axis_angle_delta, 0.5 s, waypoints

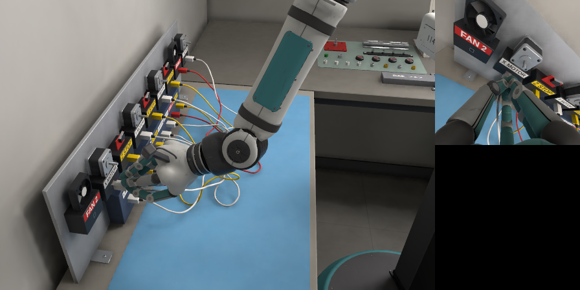R 815 74 155, 85 -28 -45, -43 -86 -28, 2, tips 0 -6 149, 10 -1 151, 0 6 149, -10 10 147, -12 -3 146. Camera 723 708 688, -10 -80 -59, -99 14 -1

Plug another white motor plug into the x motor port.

position: 1.0 -0.3 0.3; rotation: 0.03 -0.98 0.19 0.5; gripper: 0.0; thumb: 0.0 1.0 -0.6; index: -1.7 0.3 -0.8; middle: -0.4 -1.1 -0.5; ring: 0.8 -0.7 -0.5; little: 0.6 0.2 -0.3
